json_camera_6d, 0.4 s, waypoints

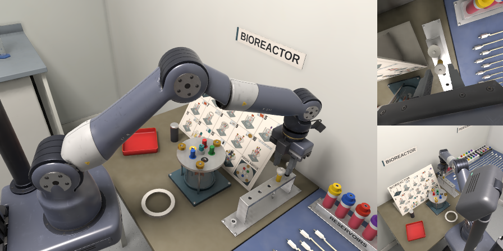R 290 124 854, -3 80 60, 57 51 -64, 36. Base. Camera 772, 2 -80 -60
{"arm": {"position": [0.290, 0.124, 0.854], "rotation": [0.820, -0.327, 0.470, 0.572, 0.507, -0.644], "gripper": 0.036}, "base": [0.000, 0.000, 0.000]}

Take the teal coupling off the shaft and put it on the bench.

{"arm": {"position": [0.240, 0.070, 0.833], "rotation": [0.820, -0.327, 0.471, 0.572, 0.508, -0.644], "gripper": 0.031}, "base": [0.000, 0.000, 0.000]}
